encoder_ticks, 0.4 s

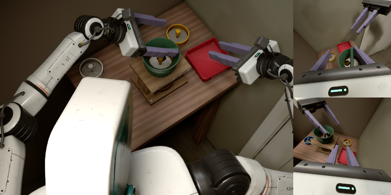R joints -30 49 57 125 -91 73 -22, 407 -430 1024, 74 32 -59, 40 -92 0, 33. L joints 80 -14 -75 45 -71 52 -48, 502 -311 1020, -6 -82 -56, -100 7 1, 96. Torso joints 368. Base. Camera -73 -21 2045, 37 -15 -92, -36 -93 0
1701,2601,2697,3466,1014,2883,1792,33,2957,1884,1191,2564,1244,2643,1501,96,368,0,0,2048

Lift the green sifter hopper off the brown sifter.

1701,2601,2697,3465,1015,2882,1791,33,2949,1970,1160,2730,1212,2602,1590,44,368,0,0,2048
